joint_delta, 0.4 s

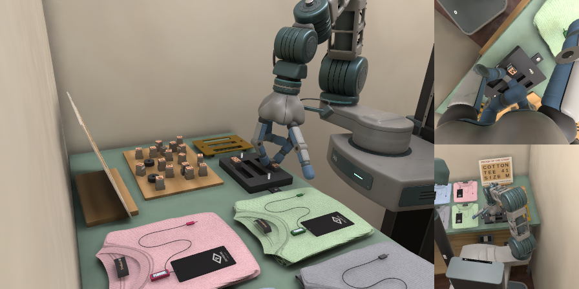R joints 76 -116 10 119 5 44 21, 387 52 44, 12 2 -99, 96 26 13, 13, tips 0 -16 157, 126 0 136, 0 16 158, 23 0 98. Torso joints 543. Base. Camera 650 702 353, -18 -91 -37, -98 19 2

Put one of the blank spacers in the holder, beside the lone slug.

R502495495507500498503487t500502499i500500500m500495498r500500500 B500500500
